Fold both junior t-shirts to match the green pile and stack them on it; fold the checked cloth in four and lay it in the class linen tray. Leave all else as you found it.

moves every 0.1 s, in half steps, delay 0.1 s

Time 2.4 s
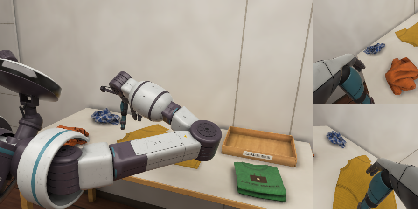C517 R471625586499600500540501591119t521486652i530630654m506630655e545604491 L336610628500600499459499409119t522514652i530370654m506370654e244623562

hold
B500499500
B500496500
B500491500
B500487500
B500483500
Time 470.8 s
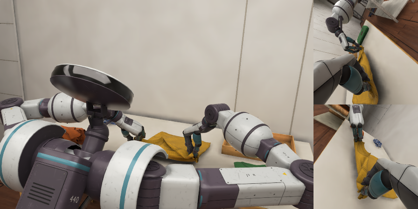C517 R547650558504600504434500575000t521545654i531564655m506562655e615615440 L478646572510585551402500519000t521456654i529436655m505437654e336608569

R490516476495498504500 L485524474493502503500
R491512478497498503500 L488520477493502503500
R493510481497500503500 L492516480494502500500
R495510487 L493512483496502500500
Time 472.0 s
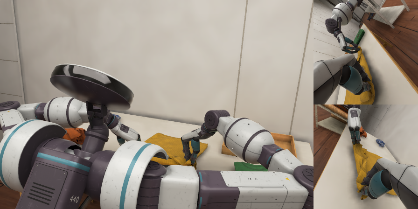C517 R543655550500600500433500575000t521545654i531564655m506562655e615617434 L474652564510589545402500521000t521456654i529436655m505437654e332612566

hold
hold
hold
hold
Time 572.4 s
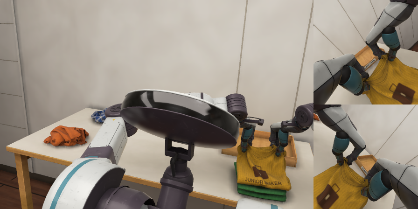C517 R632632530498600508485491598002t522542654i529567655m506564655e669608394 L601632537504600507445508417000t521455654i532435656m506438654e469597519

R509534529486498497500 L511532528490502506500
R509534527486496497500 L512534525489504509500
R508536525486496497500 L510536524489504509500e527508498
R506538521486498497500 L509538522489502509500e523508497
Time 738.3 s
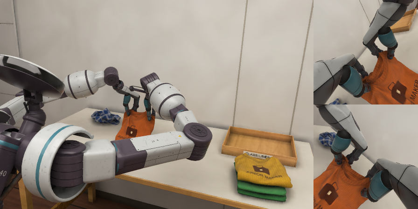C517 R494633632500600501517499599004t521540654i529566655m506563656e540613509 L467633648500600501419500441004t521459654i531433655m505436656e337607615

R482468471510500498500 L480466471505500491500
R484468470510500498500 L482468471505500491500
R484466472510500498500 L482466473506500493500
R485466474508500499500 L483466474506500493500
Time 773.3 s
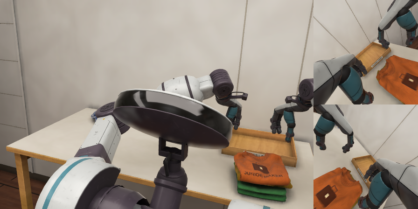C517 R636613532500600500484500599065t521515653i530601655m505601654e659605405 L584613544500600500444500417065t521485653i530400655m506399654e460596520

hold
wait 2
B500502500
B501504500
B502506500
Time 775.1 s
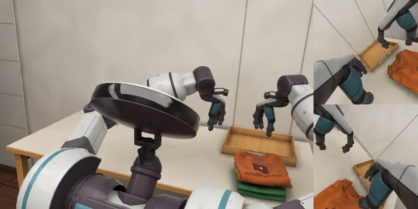C517 R620613546500600500484500599065t521515653i530601655m505601654e644605419 L569613558500600500444500417065t521485653i530400655m506399654e445596533

B509528500
B509530500
B509531501
B509533501
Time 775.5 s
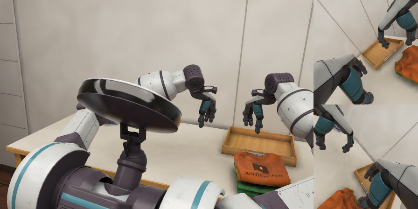C517 R611613555500600500484500599065t521515653i530601655m505601654e634605428 L559613566500600500444500417065t521485653i530400655m506399654e435596542

B510534500
B510535500
B511535500
B511536500
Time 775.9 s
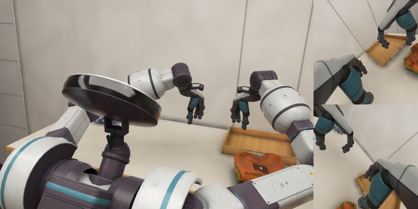C517 R599613565500600500484500599065t521515653i530601655m505601654e623605438 L547613576500600500444500417065t521485653i530400655m506399654e423596552

B511538500
B511539501
B511539501
B511539501
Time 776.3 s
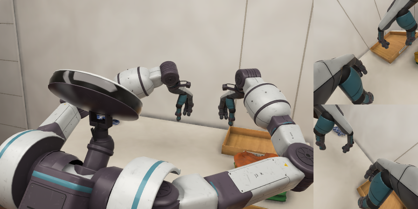C517 R586614577500600500484500599065t521515653i530601655m505601654e610605450 L534613588500600500444500417065t521485653i530400655m506399654e410596563

B512539500
B512540500
B512541500
B512541500
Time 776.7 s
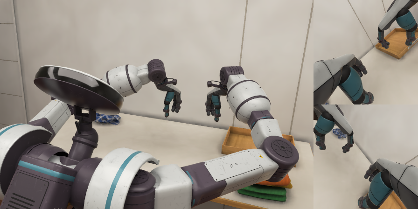C517 R572613589500600500483500599065t521515653i530601655m505601654e596605462 L521613600500600500444500417065t521485653i530400655m506399654e397596575

B512541501
B512541501
B512540500
B512540500
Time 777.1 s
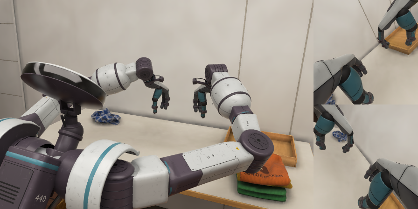C517 R558613601500600500483500599065t521515653i530601655m505601654e582605475 L506613612500600500444500417065t521485653i530400655m506399654e382596588

B512540501
B512540501
B511539500
B511538500
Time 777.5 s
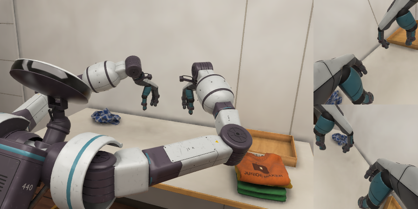C517 R544613614500600500483500599065t521515653i530601655m505601654e568605487 L492613625500600500444500417065t521485653i530400655m506399654e368596600

B511538500
B511537500
B511536500
B510535501
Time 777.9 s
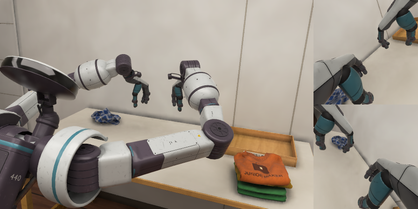C517 R531613625500600500483500599065t521515653i530601655m505601654e555605498 L479613636500600500444500417065t521485653i530400655m506399654e355596611

B510534501
B510533500
B509532500
B509531500
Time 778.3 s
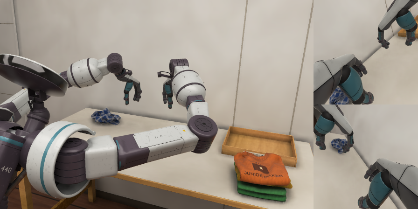C517 R519613636500600500483500599065t521515653i530601655m505601654e543605509 L467613646500600500445500417065t521485653i530400655m506399654e343596621

B509529501
B508528500
B508526500
B507525500
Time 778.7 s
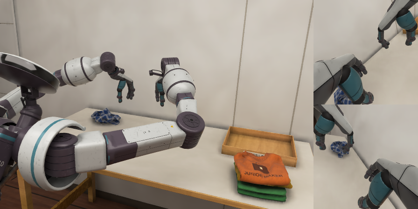C517 R508614645500600500483500599065t521515653i530601655m505601654e533605518 L457613655500600500445500417065t521485653i530400655m506399654e333596630

B507523501
B506522500
B506520500
B505518500
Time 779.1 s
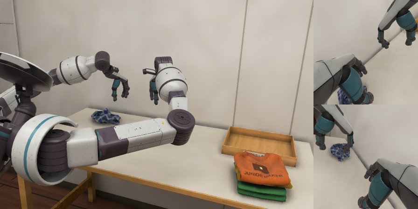C517 R500613652500600500483500598065t521515653i530601655m505601654e525605525 L449613662500600500445500417065t521485653i530400655m506399654e325596637

B505516500
B504514500
B504513500
B503511500
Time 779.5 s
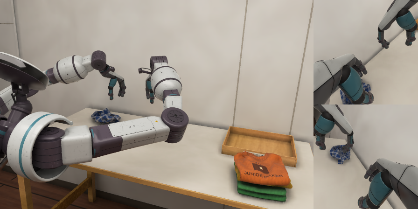C517 R494614657500600500483500599065t521515653i530601655m505601654e519605530 L443613667500600500445500417065t521485653i530400655m506399654e319596642

B503509500
B502506501
B501504500
B501503500
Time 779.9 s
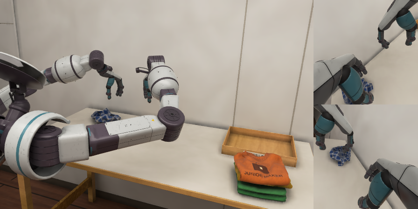C517 R491613660500600500483500598065t521515653i530601655m505601654e516605533 L440613670500600500445500417065t521485653i530400655m506399654e316596645

hold
hold
hold
hold
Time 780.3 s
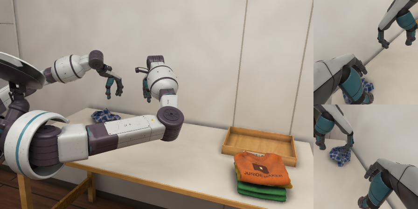C517 R491613660500600500483500598065t521515653i530601655m505601654e516605533 L439613671500600500445500417065t521485653i530400655m506399654e315596645

hold
hold
R493500503t500503500i500498500m500498500 L493500509500502500500t500498500i500502500m500502500
R483502507t500506500i500494500m500494500 L485500521500506500500t500494500i500506500m500506500
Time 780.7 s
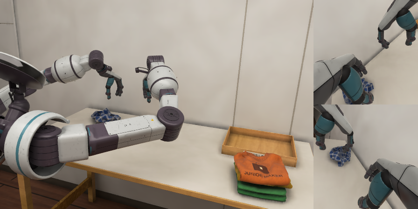C517 R491613660500600500483500598065t521515653i530601655m505601654e516605533 L439613671500600500445500417065t521485653i530400655m506399654e315596645

R472504511500498500500t500510500i500491500m500491500 L473502535501510502500t500491500i500509500m500509500
R465504514t500511500i500489500m500489500 L467502546501514502500t500489500i500511500m500511500
R459506516500498500500t500510500i500489500m500489500 L461504552503518501500t500489500i500505500m500506500
R457508517500496500500t500509500i500489500m500489500 L458506556503518503500t500497500i500505500m500505500e461508500
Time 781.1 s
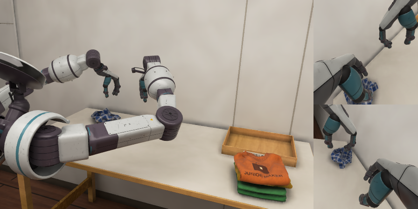C517 R484614663500600500482500598044t521525653i530590655m506590654e514606536 L433614679498600501438500422045t521475653i530410655m506409654e311598646

R457510517t500508500i500494500m500495500 L458508556503518503500t500497500i500504500m500504500e463506500
R459512516500498500500t500503500i500495500m500496500 L460506555503520503500i500503500m500501500e470510499
R461514516500498500500t500503500 L458510556503520503500t501491498i500506499m500503499e467512498
R459514516502496499500i500497500 L460512555503520503500t500498500i500501500m500501500
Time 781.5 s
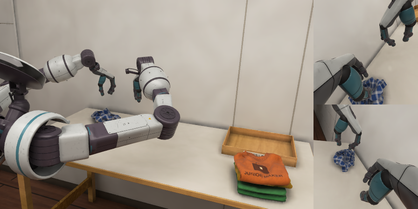C517 R475617666500600499480500598028t521533653i530582655m506582654e512606541 L424615691496600504427500432037t521471653i530414655m506413654e303600645

R459514516t501507498i500494498m500497499 L459510553503522503500
R463514515500496500500t500501500i500500499m501500500e490500517 L461510552505522502500
R465516516i500502500 L461512552505522502500i500499500
R465518516500498500500t499498501m500501501 L461514552505522502500
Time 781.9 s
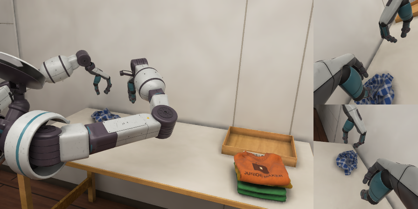C517 R467620670500600500477500597022t522537653i530578654m506580654e510607545 L415618703495600508416500445034t521469653i530415655m506414654e297602645

R465522516500496500500 L461516552505522502500
R467522515 L462520550506522504500
R467524515501496502500 L464522549508522503500e487508499
R469524515 L464524549508522503500
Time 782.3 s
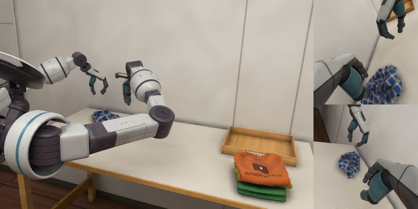C517 R459624673500600500475500597025t521535653i530581654m506581655e507609549 L406622714494599513408500460035t521470654i530415655m506414654e294606645

R471526514500498500500 L463526547507524501500
R469528515500496500500e490506513 L463530547507524501500
R469534515500496500500 L463534547510524503500
R473532513 L464534545510526503500
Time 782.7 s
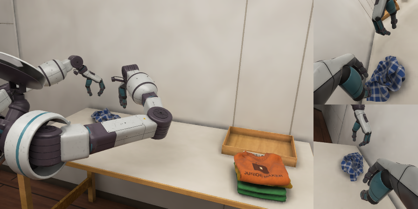C517 R452630676500600500472500596025t521535653i530581654m506581655e505612552 L398627725496598519403500478035t521470654i530415655m506414654e292608645

R477532512500498500500 L467534541509524501500
R478528511500496500500 L472532537509522501500
R483522507 L477524529507516501500
R489516504 L486516519504510500500
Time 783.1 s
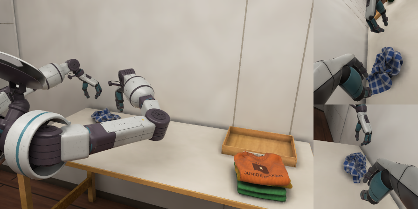C517 R447637678500600499470501595025t521535653i530581654m506581655e502615555 L391635734499596526400500495035t521470654i530415655m506414654e292613644

L492508507
L498502501500502500500
R500500500
hold
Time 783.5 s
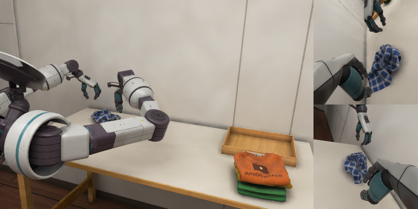C517 R446638679500600500470500595025t521535653i530581654m506581655e502616556 L390636735500596527400500499035t521470654i530415655m506414654e292614644

hold
hold
L501500502
L501502502
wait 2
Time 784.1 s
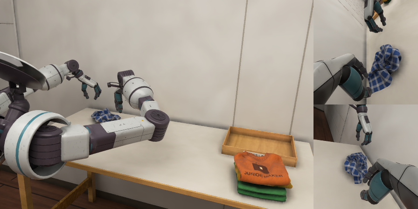C517 R446639679500600500470500595025t521535653i530581654m506581655e502616556 L390636736500596527400500499035t521470654i530415655m506414654e293614644

hold
R495502504500506500500 L503504507501504502500
R492504507503514501500 L509508516503508501500
R487512512501522502500 L512516525502512499500
R487518516500526500500 L513524527502514499500
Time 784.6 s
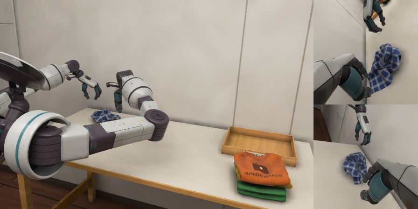C517 R445639680500600500475500597025t521535653i530581654m506581655e501616556 L390637737500596528400500502035t521470654i530415655m506414654e295614645

R485522521499528498500 L514530529501514502500
R484524524502528499500e483496522 L513532527501514502500
R486528523502528499500 L515532526503512501500
R486532525502528499500 L513534527503512501500
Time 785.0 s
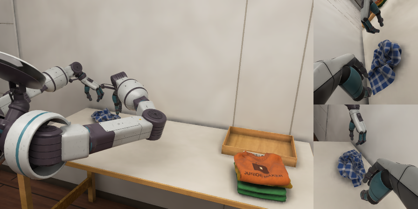C517 R442643684500600500495500600025t521535653i530581654m506581655e498616560 L393643743504596528401500513035t521470654i530415655m506414654e306614646

R486538529500526500500 L514540524500512500500
R487542531500526500500 L515544522500510500500
R488540529501524497500 L514544518503508501500
R490532523501518497500 L512536513503506501500
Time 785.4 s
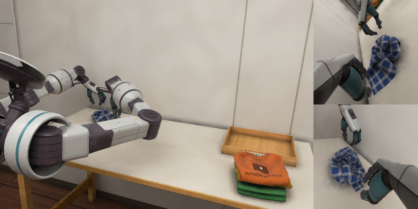C517 R439651690499600500516500599025t521535653i530581654m506581655e493619566 L396652749506596528402500522035t521470654i530415655m506414654e319614646

R494518513502510499500 L507520506501504502500
hold
hold
hold
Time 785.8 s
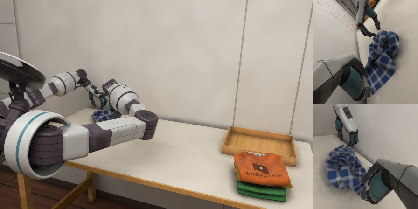C517 R438656693500600501525500597025t521535653i530581654m506581655e490620568 L398657751507596528403500525035t521470654i530415655m506414654e326613645

hold
hold
R501502502 L499500503
hold
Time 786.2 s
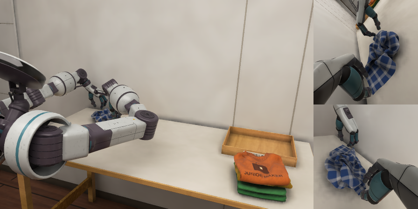C517 R438656693500600501524499597025t521535653i530581654m506581655e490620568 L398657751507596528403499525035t521470654i530415655m506414654e326613645

hold
hold
R502508499 L500506500
R502514499e502500499 L500512500
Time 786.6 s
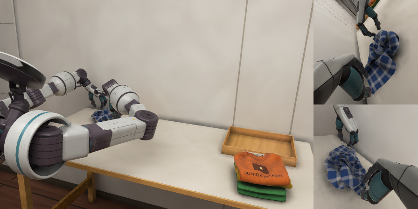C517 R438656693500600501524499597025t521535653i530581654m506581655e490621568 L398657751507596528403499525035t521470654i530415655m506414654e327613645

R502518499 L498518501
R500518500 L498520501
R502522499 L498520501
R503520501 L498520501
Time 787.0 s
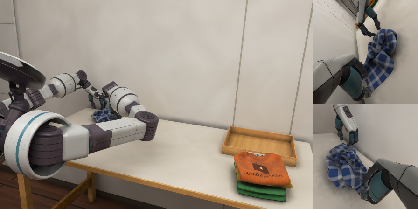C517 R438660693500600501524499597025t521535653i530581654m506581655e490622568 L398660751506596528403499525035t521470654i530415655m506414654e326615645

R503518501 L498518501
R500514500 L500514500
R500508500 L500508500
R500504500
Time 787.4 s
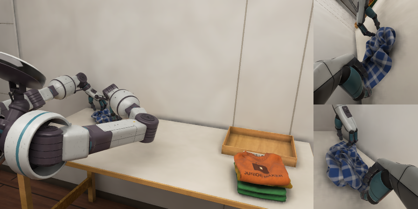C517 R438664693500600501524499597025t521535653i530581654m506581655e490624567 L397664751507596528403499525035t521470654i530415655m506414654e326617645

hold
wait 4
L501500497
hold
hold
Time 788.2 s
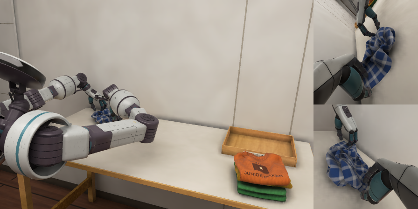C517 R439664693500600501524499597025t521535653i530581654m506581655e490624567 L397664751506596528403499525035t521470654i530415655m506414654e326617645

L500500500
hold
R500502500
R500504500 L501504502
R500506500i501500501 L501506502
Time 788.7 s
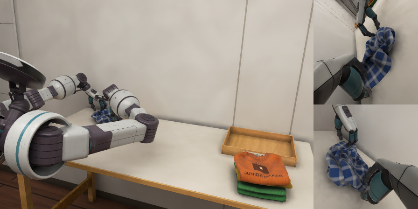C517 R438664693500600501524499597025t521535653i530581654m506581655e490624567 L397664751506596528403499525035t521470654i530415655m506414654e325617645

R500506500 L501506502
R500506500 L499506503
R500506500 L499508503
Ri499500500 Li500499500
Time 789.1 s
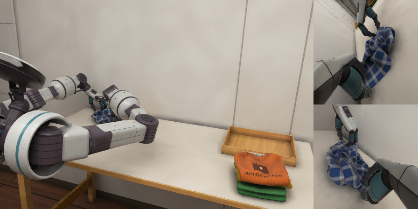C517 R438665693500600501524499597025t521535653i531581655m506581655e490625567 L397665751507596528403500525035t521470654i530415655m506414654e327617645

L501508502500500500500
R501506502i499499499
hold
Li501499501
hold
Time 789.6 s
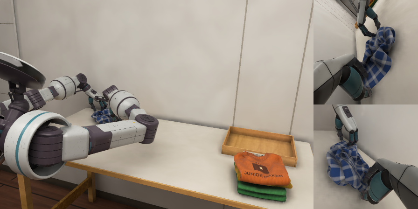C517 R438665693500600501524499597025t521535653i530580654m506580655e490625567 L398665751507596528403500525034t521470654i530415654m506414654e327617645

Li501498501
Rm500501500 L499508503
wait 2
Rt500504500i500497500m500496500 L501508502t500495500i500504500m500503500
R501506502t500505500i500495500m500495500 L503508501t500494500i500505500m500505500
Rt500505500m500495500 L504508500t500494500i500506500m500505500
R501506504t500505500i500495500m500495500 L504508500t500495500i500506500m500505500
